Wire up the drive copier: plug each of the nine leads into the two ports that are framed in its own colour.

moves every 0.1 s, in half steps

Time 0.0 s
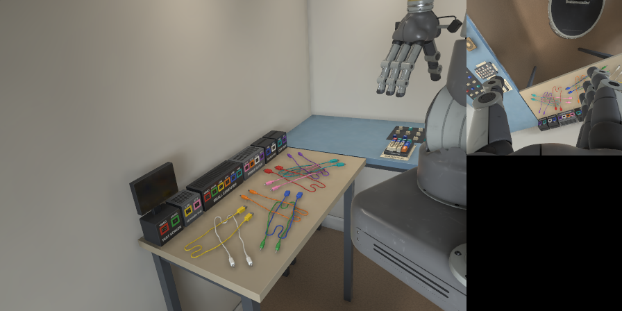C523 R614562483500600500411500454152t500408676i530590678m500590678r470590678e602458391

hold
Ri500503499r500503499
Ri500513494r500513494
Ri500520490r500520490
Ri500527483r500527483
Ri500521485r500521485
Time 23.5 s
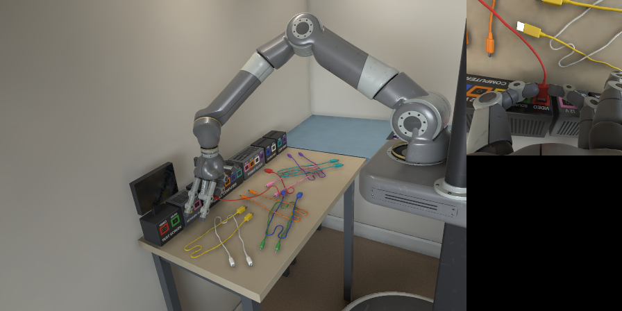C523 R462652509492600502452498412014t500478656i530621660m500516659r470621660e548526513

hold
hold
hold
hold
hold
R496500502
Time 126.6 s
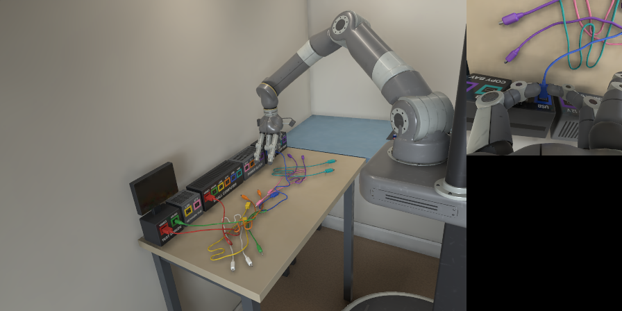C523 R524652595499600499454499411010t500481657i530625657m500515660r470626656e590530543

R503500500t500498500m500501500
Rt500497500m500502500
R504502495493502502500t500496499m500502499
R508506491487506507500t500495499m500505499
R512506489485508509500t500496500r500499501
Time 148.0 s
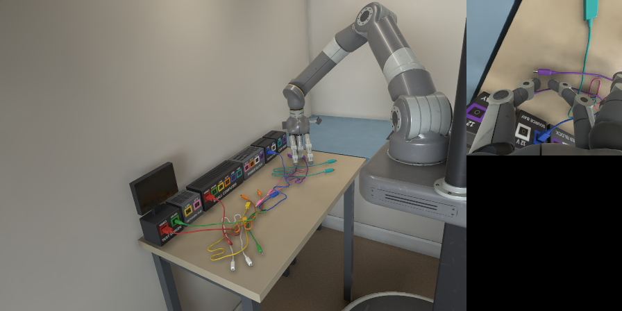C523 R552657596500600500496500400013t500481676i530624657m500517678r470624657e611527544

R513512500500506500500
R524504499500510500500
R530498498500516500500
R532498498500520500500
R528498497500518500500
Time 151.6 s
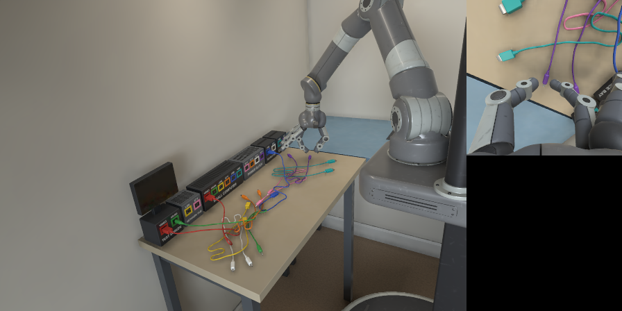C523 R565651592493600501401493511021t500477676i530624657m500521678r470624657e610513533

hold
R510496500
R523492500
R536490500
R538488500
R532488502
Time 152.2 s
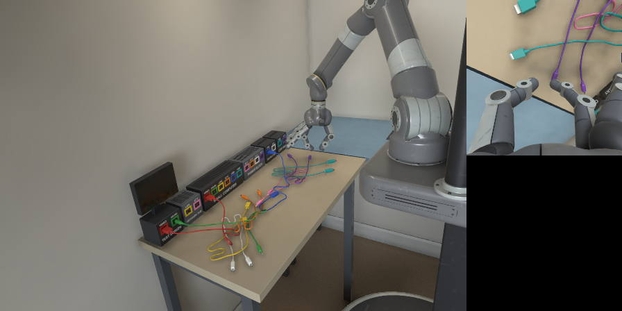C523 R571649593493600501401493511021t500477676i530624657m500521678r470624657e613511531

R524492502
R513498500
hold
hold
hold
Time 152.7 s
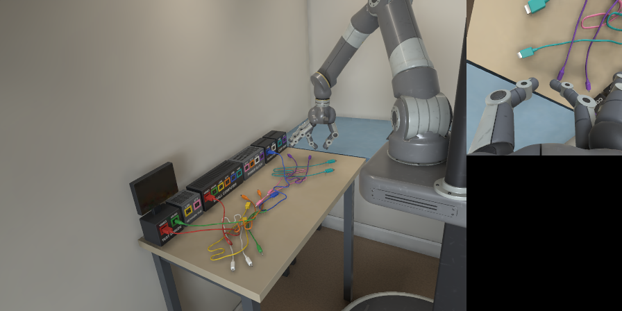C523 R575648593493600501401493511021t500477676i530624657m500521678r470624657e615511530

hold
R490506500
R477512500
R470518499
R468520498
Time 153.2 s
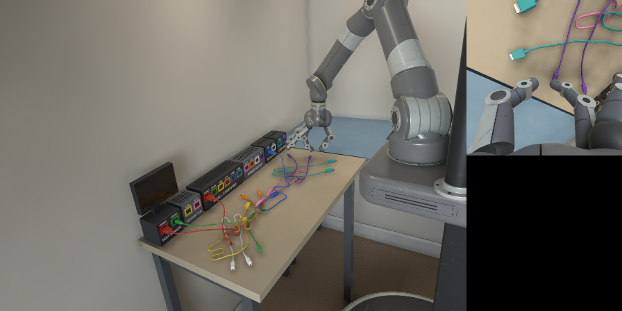C523 R570651592494600501401494511021t500477676i530624657m500521678r470624657e613512532

R467518499502498501500
R469518501
R476522498
R483524499
R490522500
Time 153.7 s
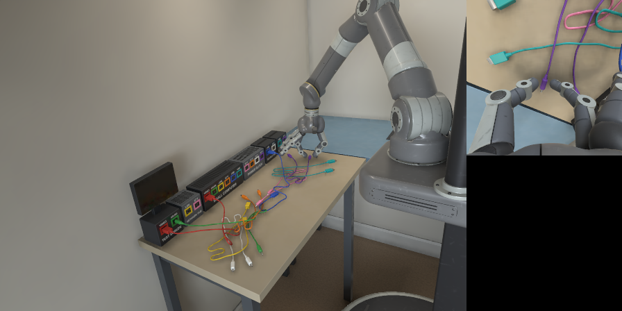C523 R563657592493600501401493511021t500477676i530624657m500521678r470624657e608516536

R497518500
R501510498
R501506498
R500506500
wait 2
Rt500503501m500495500
Rt500504501
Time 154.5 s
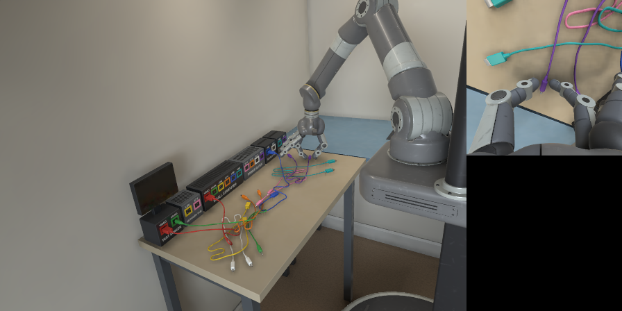C523 R563658592493600501401493511017t500478676i530626656m500519678r470624657e608517537

Rm500495500
Rt500505500m500495500
Rt500505500m500495500
R498504499t500505500m500495500
R498490499t500509497i500496503m500485494r500497502
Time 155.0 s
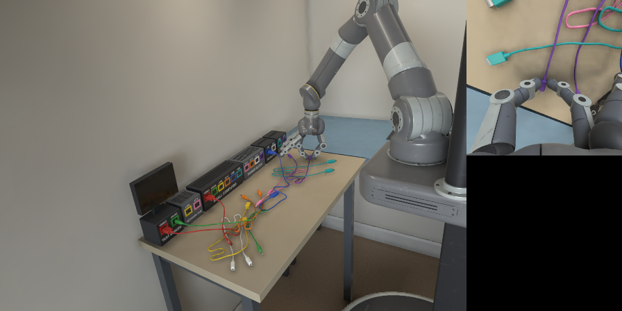C523 R563658592493600501401493511008t500483676i530625656m500514679r470624657e608517537

R497472497500498500500t500519491i500493506m500470484r500493506
R496446499498492499500t500527486i500493506m500459475r500492506
R491430498500484497500i500492506m500461476r500492506
R483418496499474494500i500492506m500461477r500492506
R478414492501466493500i500492506r500492505
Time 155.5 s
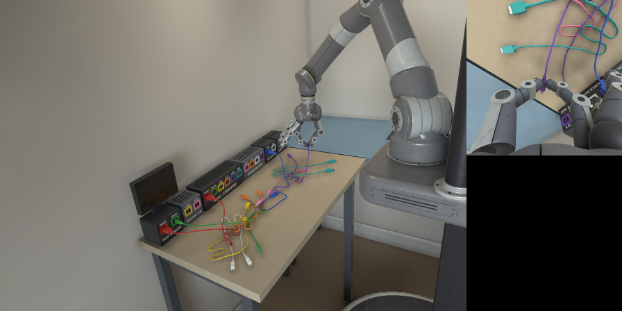C523 R560640592496600500400496495004t500485675i530614665m500512678r470613666e608510530

R468422489501460496500i500492505r500492505
R461440484500456497500i500492505r500492505
R451474478499454504500i500492505r500492505
R439506471500454510500i500492505r500492504e508510512
R431530465499450514500i500491504r500491504
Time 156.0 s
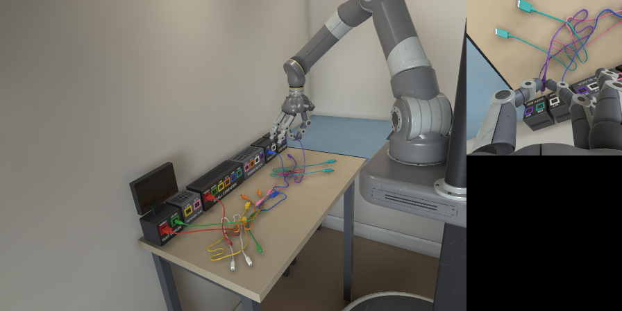C523 R546632585492600499412493452004t500485675i530601673m500512678r470600673e608507526

R425544463496448517500
R425548463493450518500i500495502r500496502
R428546468492454517500
R434544483494466513500
R442540499495478509500
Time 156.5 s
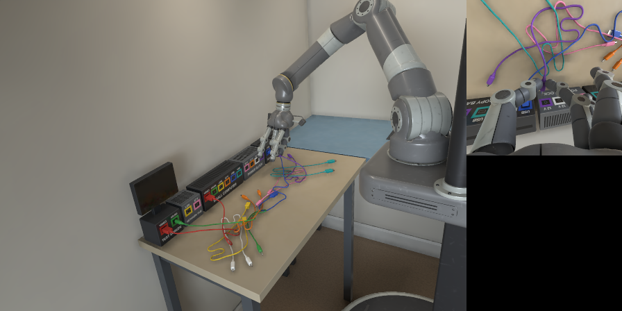C523 R526645578481597488441479422004t500485675i530595676m500512678r470595676e607520538

R454528509497488503500
R470518515
R485508509502500501500
hold
R502500501
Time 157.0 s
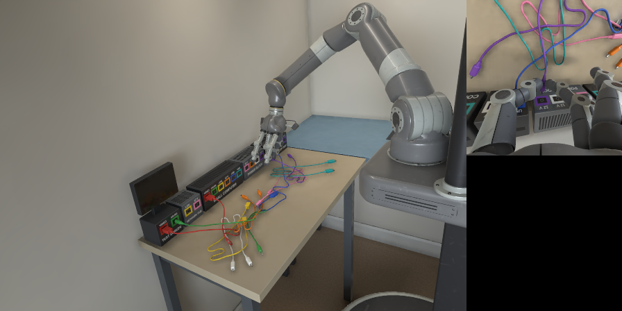C523 R520648580481597487444478420004t500485675i530595676m500512678r470595676e602526543

hold
hold
hold
Ri500513493r500512494
Ri500515492r500515492
Ri500515491r500515491
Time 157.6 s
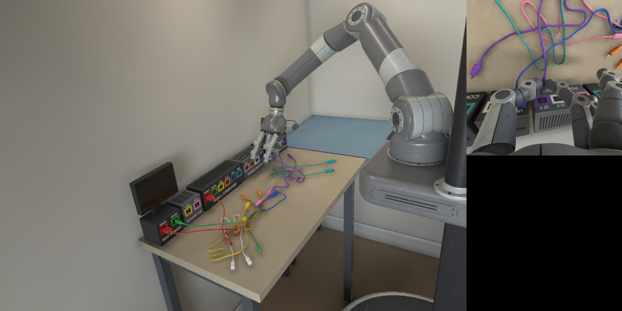C523 R521648580481597487444478420004t500485675i530607670m500512678r470606670e602526543

Ri500515490r500515490
Ri500513490r500513490
Ri500510492r500510492
Ri500507495r500507495
Rr500503498
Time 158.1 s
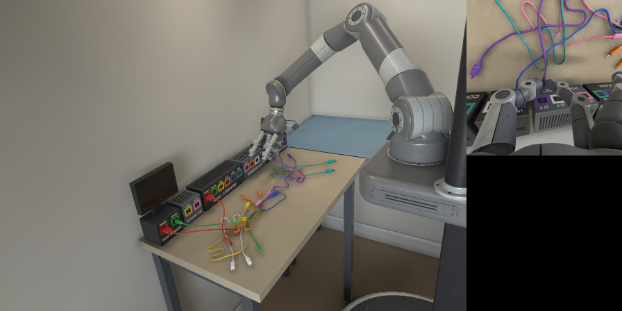C523 R521648580481597487444478420004t500485675i530624657m500512678r470624658e602526543

hold
hold
R492500504503496505500
R484500510507492511500
R483500512505492509500
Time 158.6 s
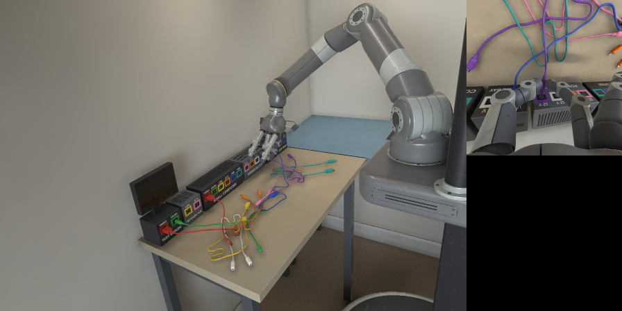C523 R518648581477597489448478417004t500485675i530625657m500512678r470623658e603527544

R487498510
R491498508500498503500
R492500507
Ri500502498r500504497
hold
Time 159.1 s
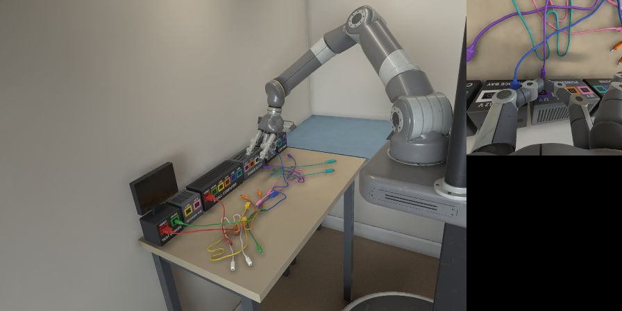C523 R516648583475596489450477417000t500489674i530625657m500505675r470626656e603529545

R500500500i500502498r500502498
hold
Rr500501499
Rr500504496
hold
Rr500503497
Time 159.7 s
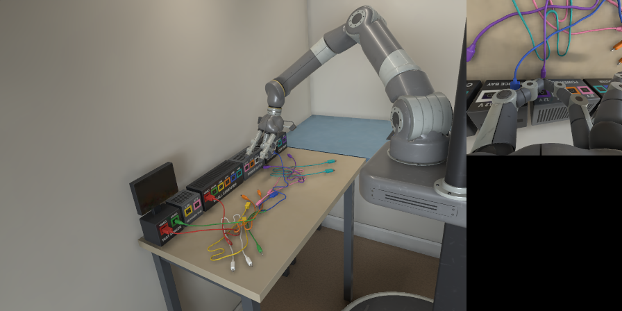C523 R516648583475596489450477417000t500489674i530625657m500505675r470625657e603529545

R500498500502500501500t500496501i500500499m500494496r500501499
R504488495507502503500t500486502m500518503
R509480489514506508500i500502498
R514484483523508513500i500503497r500501499e536454468
R518496478530508517500i500503497m500506501
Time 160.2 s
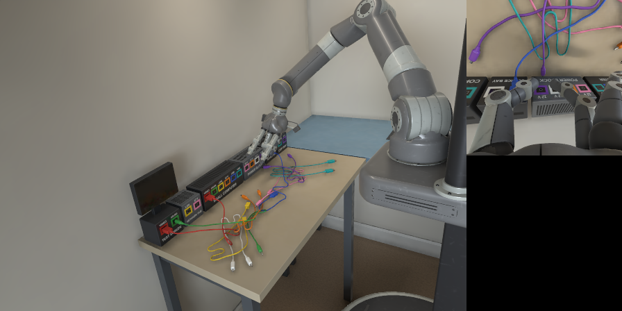C523 R518645581468595504447485416023t500476676i530622660m500522678r470624658e608522540

R516500477529508518500i500504496
R513500480524506514500i500503497
R513502484521504512500t500501500
R510506485518504512500
R510504485518502512500i500503497m500499500
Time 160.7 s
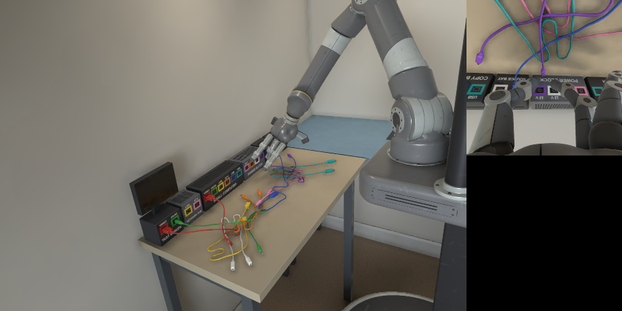C523 R522646576456586525444496417023t500476676i530620661m500522678r470624658e602508527

R509512489517502508500
R506520492513502506500i500503497
R503516497507502503500i500503497
Ri500503497
Ri500503497
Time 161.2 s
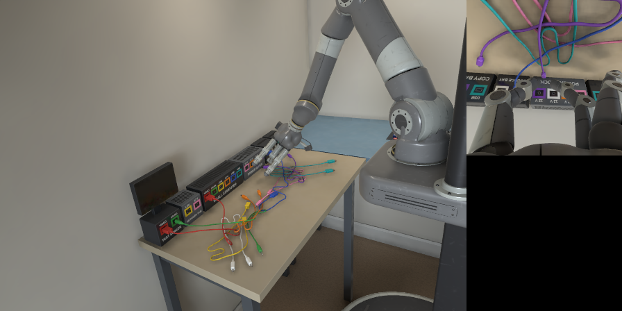C523 R523649575453582532443500418022t500476676i530617663m500521678r470624658e588505519

Ri500503497
hold
Ri500505496
Ri500506495
Ri500506495
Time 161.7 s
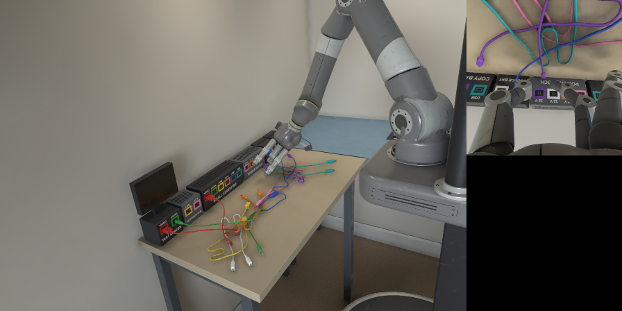C523 R523649575453582532443500418022t500476676i530619662m500521678r470624658e588505519

R499502502i500505496
R492512507502502501500i500505496
R486524512502504501500i500504496
R479530514500504500500
R477530515500504500500i500503497
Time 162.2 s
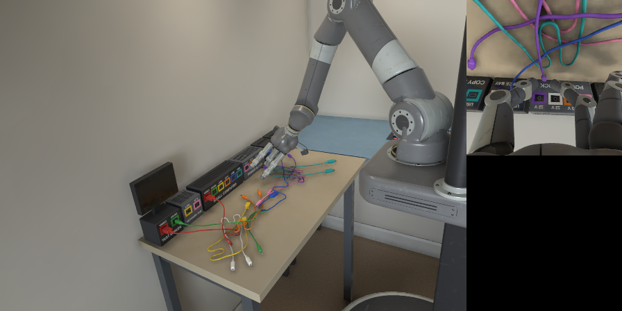C523 R519654578453582534441500419022t500476676i530621661m500521678r470624658e583509522

R484528513i500503497
R487522510
R493512505
Ri500503497
R500500500
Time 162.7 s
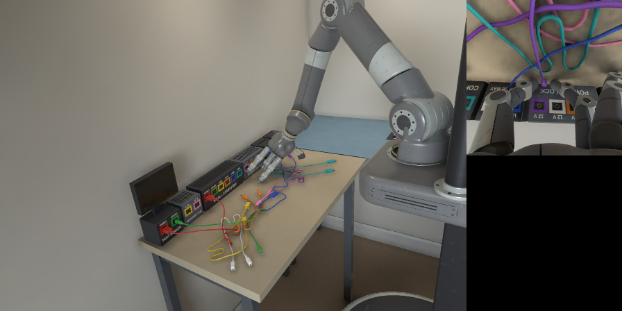C523 R517658579454582534441500420022t500476676i530619662m500521678r470624658e578513524

Ri500503497
Ri500503497
Ri500499500
Rt500503500i500506494m500497500r500501499
Rt500505500m500495500
R499500502500502500500t500505500m500495500
Rt500505500m500495500
Rt500505500m500495500
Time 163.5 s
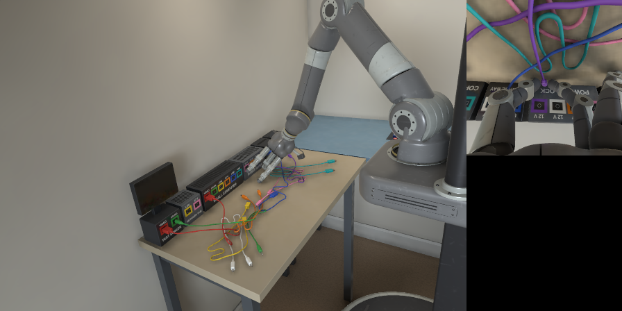C523 R516658580454582535440500420012t500481676i530619662m500516678r470623659e578513524

Rt500505500m500495500
Rt500503499i500505495m500495498
Rt500511496i500502498m500483493r500499501
R500498500500498500500t500518492i500499501m500473487r500495504
R505492497t500520491i500495504m500470485r500491507
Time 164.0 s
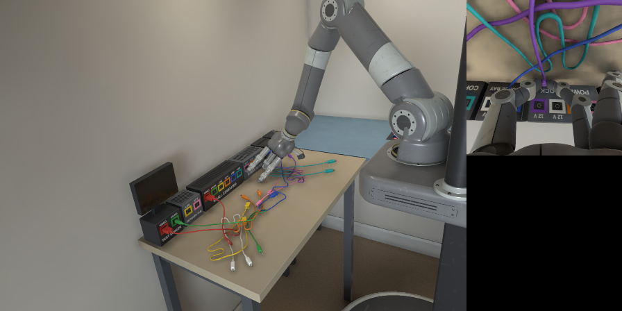C523 R516658579454582534440500420006t500484676i530617664m500514678r470621660e578513524

R509484492500498500500i500494504r500492506
R504484480500490500500i500494504r500492506
R498488468500480500500i500497502r500492505
R493496458497470500500r500492505
R486500447496464502500i500502498r500492505e570510541
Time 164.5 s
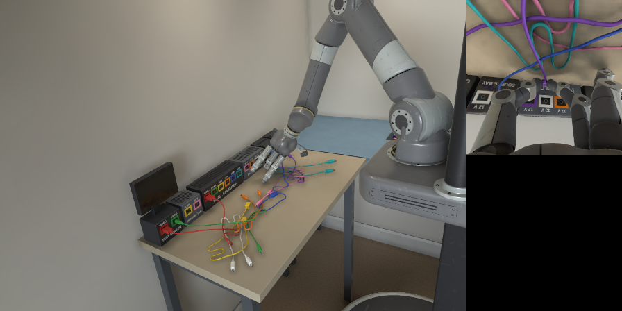C523 R517655572449582527453500412006t500485675i530606672m500514678r470607670e586510525

R484502446496462502500r500492505
R484502446496460502500
R486502450497464500500
R487502459497468500500
R484502459496468502500e626594573
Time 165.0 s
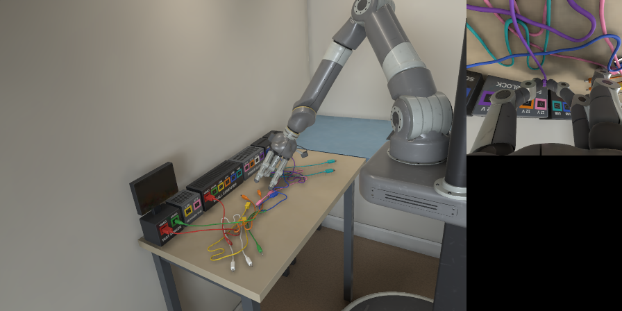C523 R512656557444583506486497401006t500485675i530602674m500514678r470600675e609520539

R485500462496468502500e614606566
R484502456496468502500e584602552
R488508464499476502500e545576534
R493516477499484502500e515548520
R496514489
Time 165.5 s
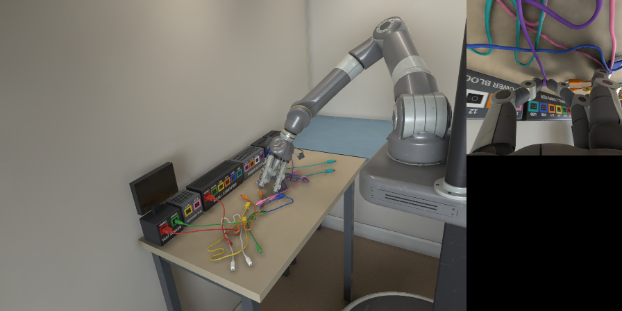C523 R509657548444582490511495401006t500485675i530603673m500514678r470600675e627541550

R498510496
hold
hold
hold
Rt500516493i500503498m500473487r500502499
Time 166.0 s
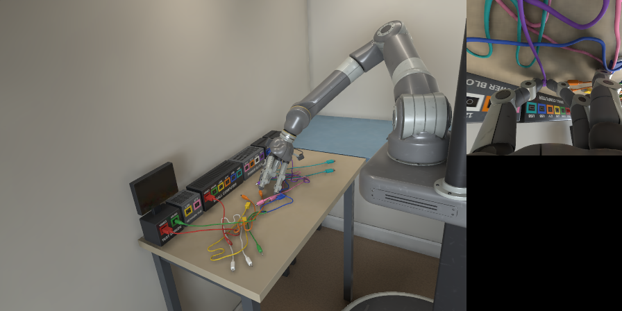C523 R509657548444582488511494401006t500485675i530604673m500514678r470600675e628543551

Rt500507496i500509494m500486493r500511493
Rt500495499i500513491m500502498r500514491
Rt500491500i500518486m500509500r500520486
Rt500491501i500514489m500509501
Rt500493501i500511490m500508501r500510491
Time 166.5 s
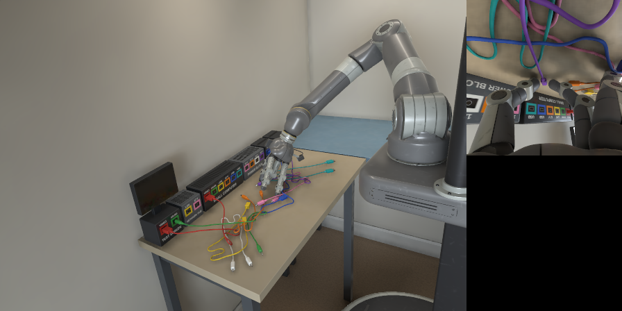C523 R509658547443582489511495401019t500478675i530616664m500520678r470620661e627542551

R502498501500500500500t500497500i500509492m500503500
Rt500499500i500510490r500504496
R499500502i500508493m500499500
Rr500505496
R500500500i500505495r500505496
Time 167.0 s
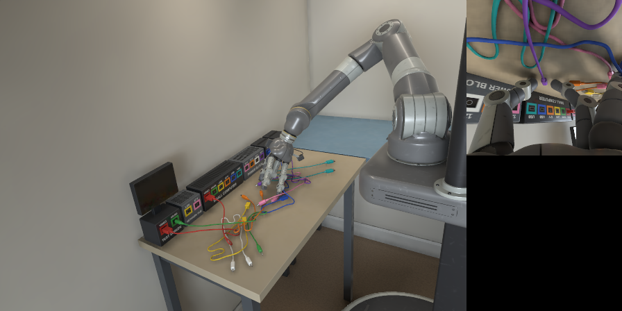C523 R509658548443582489511495401025t500475676i530624657m500523678r470622660e627542551

Ri500502497
R500496500i500500499r500501499
R500484500t500505499i500499500m500492498r500499501
R500468500t500501500i500503498m500499500r500501499
R501454498t500507498i500502498m500489497r500499500
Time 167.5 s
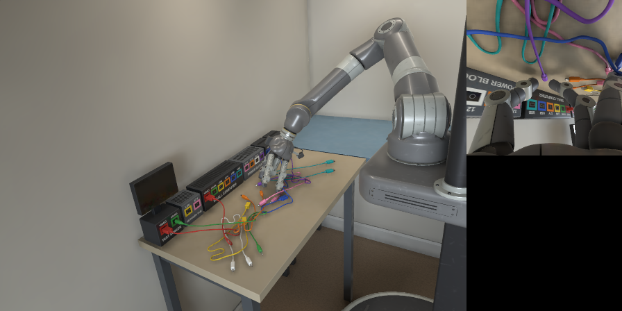C523 R509654548443582489511495401019t500477675i530620661m500519677r470623658e629541550

R498448499501500496500t500500501i500505495m500502501r500501498
R496460499505496481500t500499501i500504496r500504497
R491476498506490467500i500504496r500503497
R488490498509488453500i500502499r500504496
R488496498513488446500e376460482
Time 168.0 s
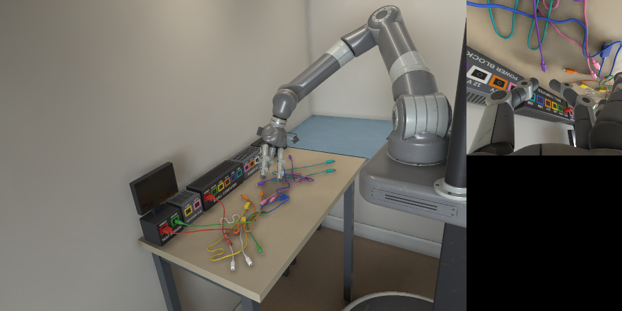C523 R508645548464593491516497401020t500477676i530626656m500520678r470623658e617529545

R487504497516488446500i500499501e370478483
R488514498516490451500
R493522499512494466500
R496528499505498484500
R500520500502498494500
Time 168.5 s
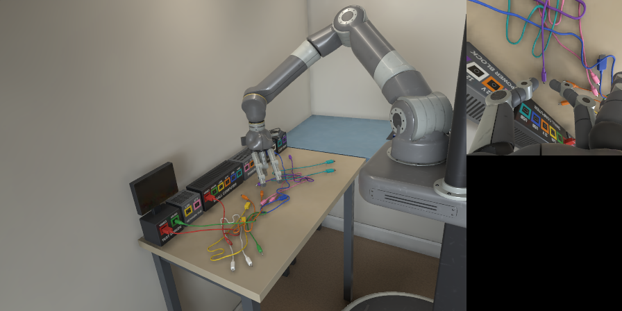C523 R506650547499600500523500403020t500477676i530625657m500520678r470625657e591528542

hold
hold
R500500500
hold
hold
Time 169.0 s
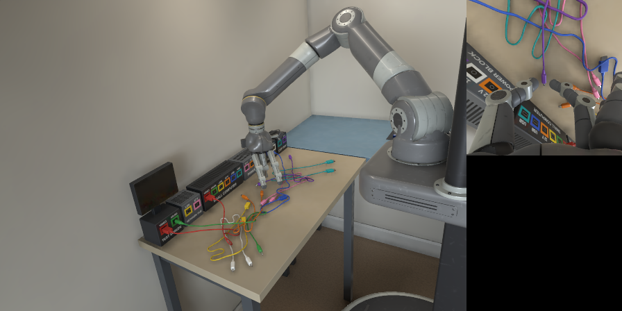C523 R507651547500600500524500403020t500477676i530625657m500520678r470625657e590528542

R502498488
R503494477
R504490467
R503488461
R504490467
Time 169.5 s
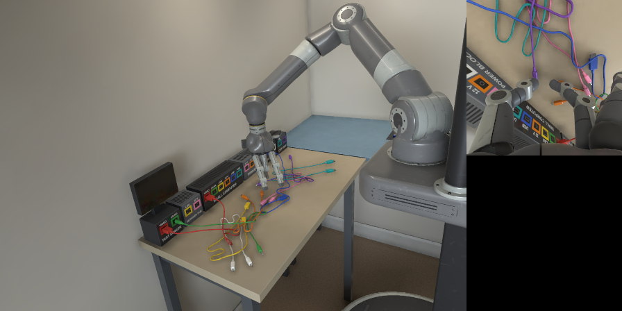C523 R507649540500600500524500403020t500477676i530625657m500520678r470625657e590525540

R502492476
R501496486
hold
hold
hold
hold
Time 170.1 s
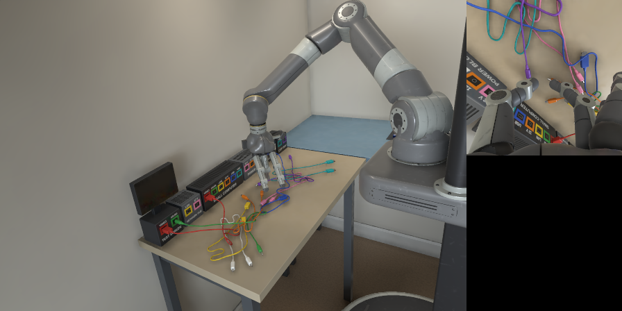C523 R508648537500600500524500403020t500477676i530625657m500520678r470625657e590523539

R499508514500498500500
R496518527500496500500
R495524535500494500500
R498524534500492500500
R498524532500494500500e499526517
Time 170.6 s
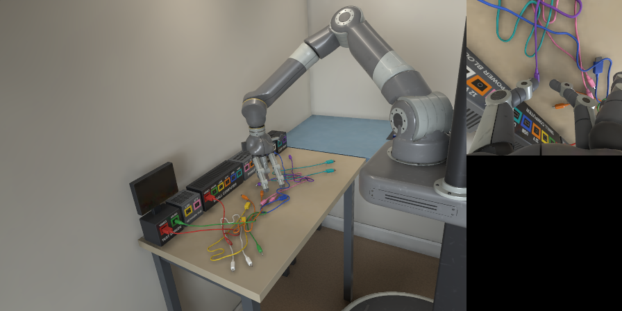C523 R507652544500600500528500404020t500477676i530625657m500520678r470625657e589528542

R497528526500496500500e496528517
R499528514e496520512
R499524504502498501500
R500512500
hold
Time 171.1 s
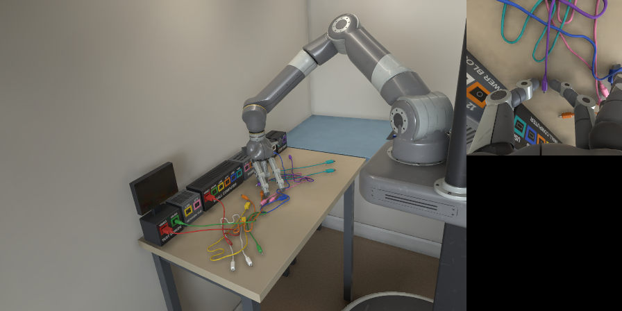C523 R506658548500600500531500405020t500477676i530625657m500520678r470625657e588533544

hold
Rt500504500m500496500
Rt500505500m500495500
Rm500495500
Rt500505500m500495500
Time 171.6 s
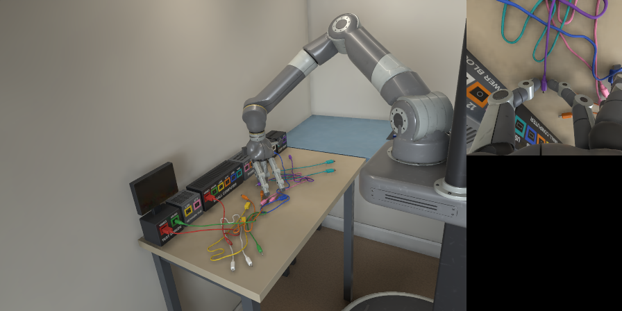C523 R506658548500600501531501405012t500481676i530625657m500516678r470625657e588533544

Rt500505500m500495500
R501500498498502499500t500502500m500498500
R501488498t500509496i500497503m500486494r500497503
R500470500t500518491i500493506m500472485r500493506
R500450503500504500500t500525487i500493506m500462477r500493506
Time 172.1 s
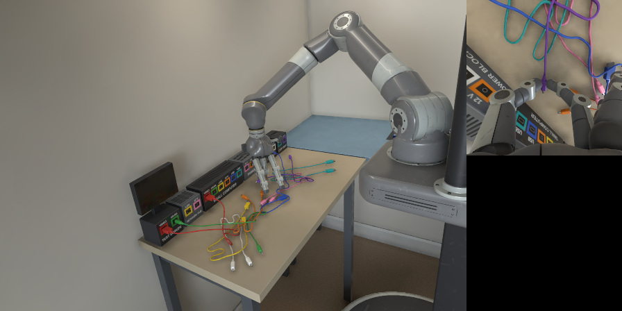C523 R507654548500600500529500404006t500484675i530620661m500513678r470620661e588531543

R502436507500512500500i500492506m500463478r500492506
R506424512500522500500i500492506m500463478r500492506e525462479
R507418516500532500500i500492506r500492506e528462479
R512426523497536500500i500492505r500492505
R517442529496540499500i500492505r500492505
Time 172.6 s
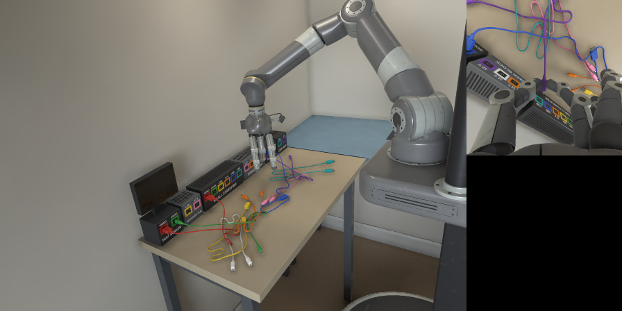C523 R509633552499600499503499400005t500485675i530608669m500513677r470608669e595520538

R526472544490544500500i500492505r500492505
R534502553486546502500i500492505r500492505
R544526564485546503500
R547540566483546505500
R545542562485544506500
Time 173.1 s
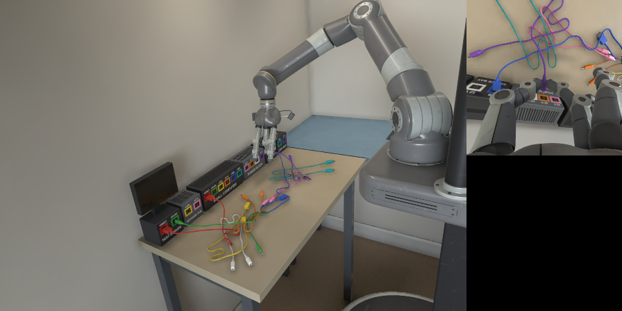C523 R519637568494599487459485410005t500485675i530599675m500513677r470599675e604524542

R537538556487540507500e543542530
R518536551491530505500
R498534544495520503500
R484528533497510503500
R481520521
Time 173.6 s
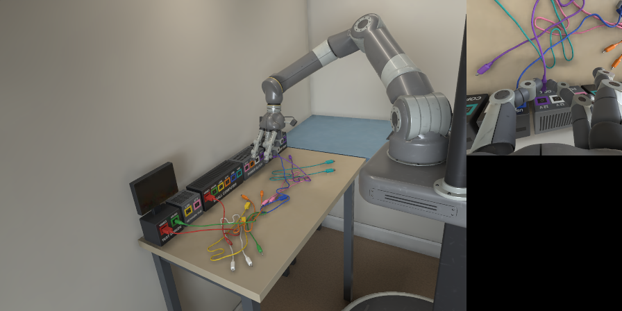C523 R521646580487597481442477422005t500485675i530599675m500513677r470599675e608535549

R487508510
hold
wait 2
R500500500
hold
Rt500523489i500509494m500462478r500509494
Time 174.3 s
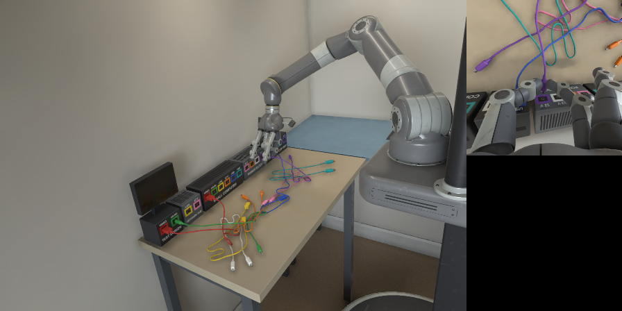C523 R520647581486597482442477421005t500485675i530599675m500513677r470599675e607537550

Ri500515491r500515491
Ri500515491r500515491
Ri500514490r500514490
Ri500507494
Ri500505495r500505495
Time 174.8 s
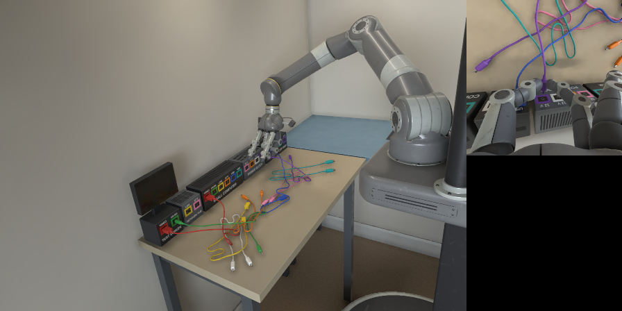C523 R520647581486597482442477421005t500485675i530619662m500513677r470619662e607537550

Ri500506494r500505495
Ri500507494r500505495
hold
hold
R492500507
